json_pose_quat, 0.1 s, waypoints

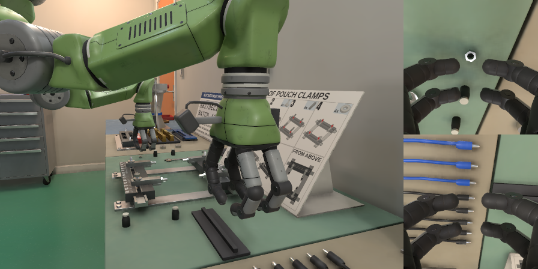R 427 -412 110, 0 0 -100, -8 100 0, 22, tips 18 -19 130, 18 19 130, -18 19 130, -18 -19 130. L 396 307 27, 0 0 -100, -21 98 0, 22, tips 18 19 130, 18 -19 130, -18 -19 130, -18 19 131. Base. Camera 261 -716 273, 33 93 -18, 94 -34 1
{"right": {"position": [0.427, -0.412, 0.110], "rotation": [0.000, 0.042, -0.999, 0.001], "gripper": 0.022, "thumb": [0.018, -0.019, 0.130], "index": [0.018, 0.019, 0.130], "middle": [-0.018, 0.019, 0.130], "ring": [-0.018, -0.019, 0.130]}, "left": {"position": [0.396, 0.307, 0.027], "rotation": [0.002, -0.104, 0.995, 0.001], "gripper": 0.022, "thumb": [0.018, 0.019, 0.130], "index": [0.018, -0.019, 0.130], "middle": [-0.018, -0.019, 0.130], "ring": [-0.018, 0.019, 0.131]}, "base": [0.000, 0.000, 0.000]}

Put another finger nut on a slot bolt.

{"right": {"position": [0.427, -0.412, 0.111], "index": [0.018, 0.020, 0.130]}, "left": {"position": [0.396, 0.307, 0.003], "rotation": [0.001, -0.104, 0.995, 0.000], "gripper": 0.023, "index": [0.018, -0.019, 0.131], "ring": [-0.018, 0.020, 0.131]}, "base": [-0.001, 0.000, 0.000]}
